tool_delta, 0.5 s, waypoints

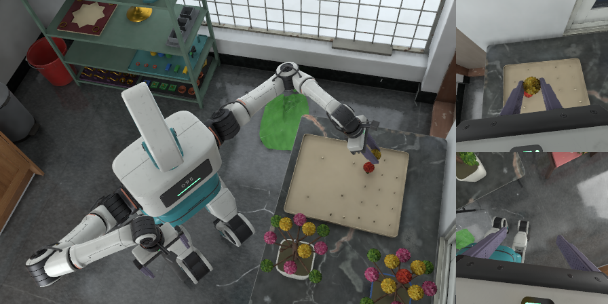R -372 1342 425, 0 100 0, -77 0 -64, 128. L 335 1479 822, 49 86 -12, -25 0 -97, 40. Base. Camera 1671, -12 85 51, 99 14 0

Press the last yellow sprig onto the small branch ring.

R500500500 L478644373498499504490 B500500500
